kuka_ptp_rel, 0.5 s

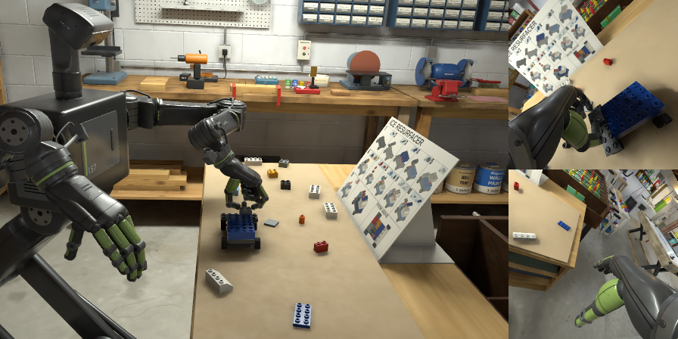R joints 95 100 -67 123 -91 80 -156, 355 -421 188, 0 0 -100, 100 0 0, 96, tips 15 -12 123, 21 106 124, 4 106 125, -13 107 122, -28 104 102. L joints 87 30 -87 121 51 -102 101, 451 83 68, 2 0 -100, -96 -26 -2, 15, tips 17 -26 107, 17 -68 108, 6 -44 69, -10 -41 61, -21 -39 55. Torso joints 322. Base. Camera 710 -975 563, -21 92 -33, 97 24 5

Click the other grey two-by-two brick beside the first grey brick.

R: PTP_REL {A1 0.03, A2 -0.07, A3 0.06, A4 0.09, A5 -0.03, A6 0.10, A7 0.14}
L: PTP_REL {A1 1.68, A2 8.93, A3 3.31, A4 3.84, A5 3.00, A6 1.84, A7 -6.66}
L: GRIP(14.7)
L: SET_middle({middle_x 0.0, middle_y 0.2, middle_z 2.5})
L: SET_ring({ring_x 0.1, ring_y 0.8, ring_z 3.7})
L: SET_little({little_x -0.2, little_y -0.1, little_z 3.0})
